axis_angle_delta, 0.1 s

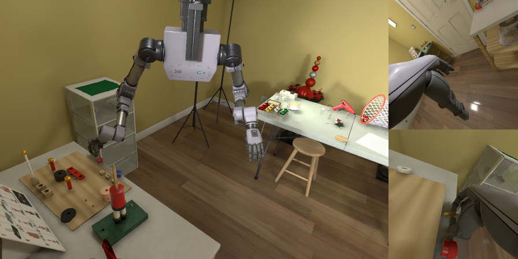R 180 -545 19, 16 -18 -97, -80 -59 -2, 3, tips 15 32 108, 22 56 110, 5 44 67, -12 41 59, -27 39 54. L 306 344 152, 10 12 -99, -99 6 -9, 96, tips 15 12 123, 26 -105 124, 5 -106 125, -16 -106 122, -40 -102 103. Base. Camera 1308 -74 898, -85 8 -51, 5 100 7

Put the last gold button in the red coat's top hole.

right position: 2.3 0.9 2.5; rotation: 0.11 -0.01 0.99 4.3; gripper: 0.0; thumb: 0.1 0.3 -0.1; index: 0.0 -0.3 -0.1; middle: 0.0 0.0 0.0; ring: 0.0 -0.1 0.0; little: 0.0 0.0 0.0
left position: 0.0 0.0 0.0
base: 0.0 0.0 0.0
